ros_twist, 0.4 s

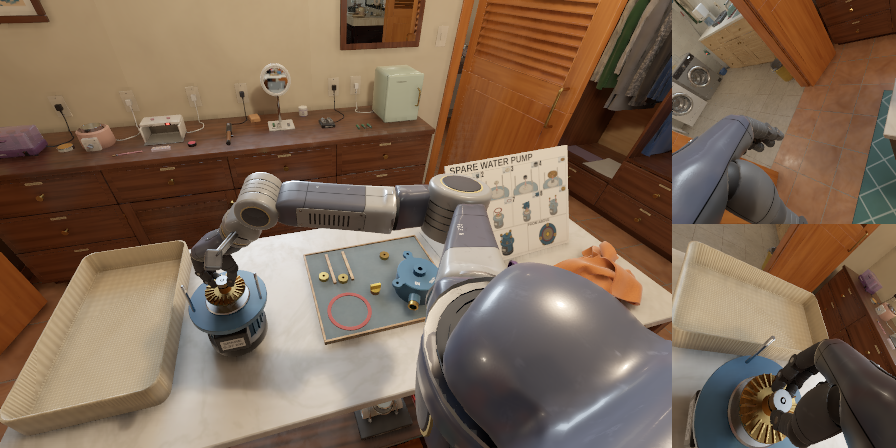R 531 -148 181, 0 0 -100, 86 51 0, 15, tips 11 31 124, 23 60 125, 5 62 125, -10 40 60, -21 39 54. L 379 443 317, 0 0 -100, -94 -35 -1, 96, tips 15 12 123, 21 -106 124, 4 -106 125, -13 -107 122, -28 -104 102. Base. Head -43 40. Camera 78 -40 661, 57 -53 -63, -68 -73 0

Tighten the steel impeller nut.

right_twist: {linear: {x: 0.001, y: 0.000, z: 0.001}, angular: {x: 0.00, y: -0.03, z: -0.77}}
right_gripper: {position: 0.000}
right_thumb: {thumb_x: 0.004, thumb_y: 0.001, thumb_z: 0.000}
right_index: {index_x: 0.000, index_y: 0.000, index_z: 0.000}
right_middle: {middle_x: 0.000, middle_y: 0.000, middle_z: 0.000}
right_ring: {ring_x: 0.000, ring_y: 0.002, ring_z: -0.003}
right_little: {little_x: -0.002, little_y: 0.003, little_z: -0.007}
left_twist: {linear: {x: 0.000, y: 0.001, z: 0.000}, angular: {x: 0.00, y: 0.00, z: 0.00}}
left_gripper: {position: 0.096}
left_thumb: {thumb_x: 0.000, thumb_y: 0.000, thumb_z: 0.000}
left_index: {index_x: 0.000, index_y: 0.000, index_z: 0.000}
left_middle: {middle_x: 0.000, middle_y: 0.000, middle_z: 0.000}
left_ring: {ring_x: 0.000, ring_y: 0.000, ring_z: 0.000}
left_little: {little_x: 0.000, little_y: 0.000, little_z: 0.000}
cmd_vel: {linear: {x: 0.000, y: 0.000}, angular: {z: 0.000}}
head: {pan: 0.00, tilt: 0.00}
